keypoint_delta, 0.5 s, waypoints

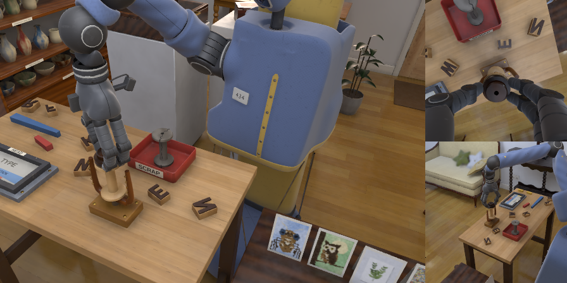R -208 462 563, 0 100 0, 64 0 -77, 43, tips 0 -35 176, 15 31 178, -15 31 177. Base. Camera 646, 3 60 80, 100 -4 0

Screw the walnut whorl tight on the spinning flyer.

R499500499553501499448501502t500512497i500491498m500492498 B500500500
